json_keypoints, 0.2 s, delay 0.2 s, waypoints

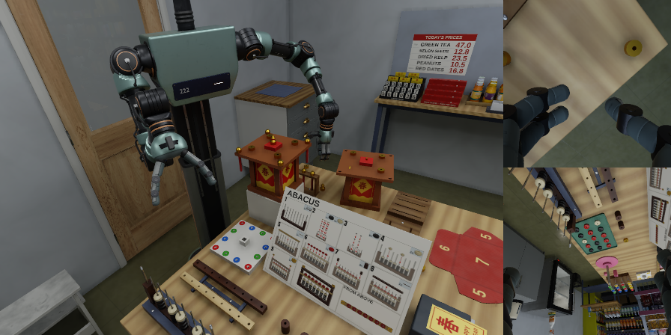R 541 -238 398, 56 0 -83, 0 100 0, 126, tips 0 -75 146, 12 74 147, -12 74 147. L 248 506 112, -8 -4 -100, -90 43 5, 34, tips 0 26 145, 12 -25 146, -12 -25 146. Base. Camera 1142 -350 795, -76 39 -52, 50 86 -8
{"right": {"points": [473.1, -237.4, 497.4, 540.7, -310.7, 398.5, 540.9, -164.6, 398.2], "thumb": [0.0, -74.9, 145.6], "index": [11.5, 73.7, 146.7], "middle": [-11.5, 73.7, 146.7]}, "left": {"points": [257.0, 510.5, 231.9, 223.5, 517.7, 113.8, 272.0, 494.5, 110.9], "thumb": [0.0, 25.9, 145.4], "index": [11.5, -24.6, 146.4], "middle": [-11.5, -25.4, 146.4]}, "base": [0.0, 0.0, 0.000]}

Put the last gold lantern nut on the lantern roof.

{"right": {"points": [472.9, -237.5, 497.1, 540.8, -310.8, 398.3, 540.8, -164.7, 398.0], "index": [11.5, 73.6, 146.8], "middle": [-11.5, 73.6, 146.8]}, "left": {"points": [157.6, 490.0, 174.6, 133.4, 476.9, 54.7, 181.5, 501.7, 54.5], "thumb": [0.0, 26.2, 145.5], "index": [11.5, -24.0, 146.2], "middle": [-11.5, -25.1, 146.7]}, "base": [0.0, -0.9, 0.000]}
